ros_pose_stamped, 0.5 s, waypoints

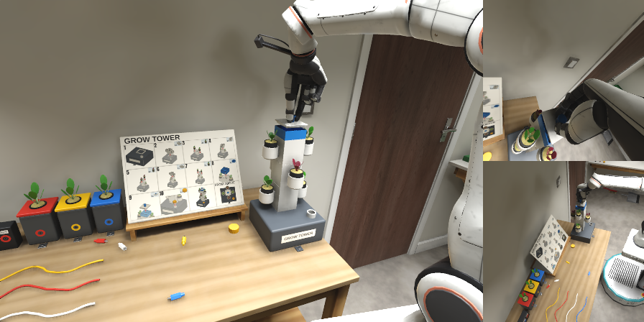R 635 87 430, 3 6 -100, 80 -60 -1, 12, tips 21 49 177, 34 82 179, 8 82 178, -15 61 79, -31 60 72. Base. Camera -140 394 616, 90 -17 -39, -17 -98 3
pose: {position: {x: 0.6354, y: 0.0869, z: 0.4297}, orientation: {x: -0.895, y: -0.445, z: -0.028, w: 0.019}}
gripper: {position: 0.0116}
thumb: {thumb_x: 0.0211, thumb_y: 0.0493, thumb_z: 0.1766}
index: {index_x: 0.0343, index_y: 0.0824, index_z: 0.1786}
middle: {middle_x: 0.0082, middle_y: 0.0821, middle_z: 0.1776}
ring: {ring_x: -0.0148, ring_y: 0.0606, ring_z: 0.0794}
little: {little_x: -0.0314, little_y: 0.0595, little_z: 0.0724}
base: {forward: 0.0000, left: 0.0000, turn_left: 0.000}

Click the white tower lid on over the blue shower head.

pose: {position: {x: 0.6355, y: 0.0876, z: 0.4185}, orientation: {x: -0.896, y: -0.441, z: -0.040, w: 0.028}}
gripper: {position: 0.0002}
thumb: {thumb_x: 0.0251, thumb_y: 0.0643, thumb_z: 0.1716}
index: {index_x: 0.0313, index_y: 0.0714, index_z: 0.1746}
middle: {middle_x: 0.0082, middle_y: 0.0771, middle_z: 0.1756}
ring: {ring_x: -0.0143, ring_y: 0.0604, ring_z: 0.0793}
little: {little_x: -0.0307, little_y: 0.0594, little_z: 0.0725}
base: {forward: -0.0001, left: -0.0001, turn_left: 0.000}
